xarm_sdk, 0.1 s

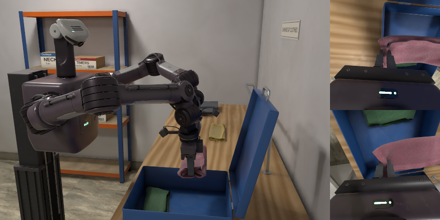R 550 -108 195, 7 10 -99, 0 99 10, 9. L 548 102 196, 7 -10 -99, 0 -99 10, 9. Base. Camera 629 -1075 674, -17 95 -26, 98 17 0
right.set_servo_cartesian([549.6, -107.8, 195.4, 174.1, 4.0, 179.8])
right.set_gripper_position(69)
left.set_servo_cartesian([547.9, 102.2, 195.6, 174.2, -3.7, 0.4])
left.set_gripper_position(71)
base.move(0.0, 0.0, 0.0)

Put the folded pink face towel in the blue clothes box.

right.set_servo_cartesian([549.8, -107.0, 195.2, 174.2, 4.0, 179.9])
right.set_gripper_position(34)
left.set_servo_cartesian([548.1, 103.0, 195.2, 174.0, -3.7, 0.5])
left.set_gripper_position(40)
base.move(-2.6, -33.7, 0.1)
